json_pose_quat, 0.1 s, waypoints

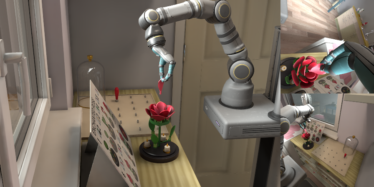R 426 189 290, 17 5 -98, -62 78 -7, 0, tips 12 34 105, 18 44 106, 4 45 105. Base. Camera 671 1375 711, -13 -92 -37, -99 13 1
{"arm": {"position": [0.426, 0.189, 0.290], "rotation": [0.090, -0.331, 0.939, -0.005], "gripper": 0.000, "thumb": [0.012, 0.034, 0.105], "index": [0.018, 0.044, 0.106], "middle": [0.004, 0.045, 0.105]}, "base": [0.000, 0.000, 0.000]}

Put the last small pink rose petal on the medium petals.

{"arm": {"position": [0.420, 0.226, 0.229], "rotation": [0.089, -0.408, 0.908, 0.008], "thumb": [0.014, 0.044, 0.101], "index": [0.017, 0.037, 0.103], "middle": [0.004, 0.042, 0.103]}}
